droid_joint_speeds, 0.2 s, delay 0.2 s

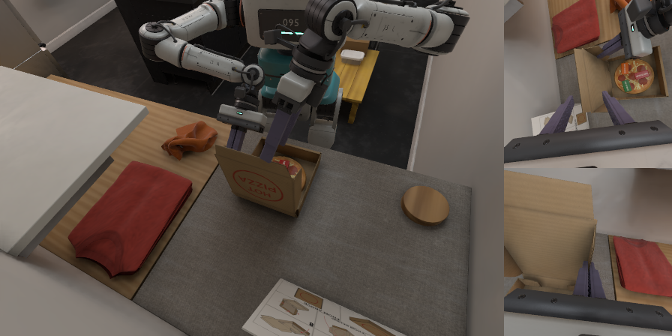R joints 100 24 -106 115 39 -88 106, 572 -86 165, 81 -11 -57, -14 -99 0, 2. L joints 110 23 -81 70 98 -86 -51, 601 64 325, 33 -29 -90, -91 13 -39, 70. Torso joints 337. Base. Camera 955 175 770, -53 -26 -81, -29 95 -11

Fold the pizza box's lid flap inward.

[0.00, 0.00, 0.00, -0.01, 0.00, 0.01, 0.00, 1.00, 0.00, -0.01, 0.00, -0.02, 0.00, 0.00, -0.01, 0.45, 0.000, 0.000, 0.000, 0.00]
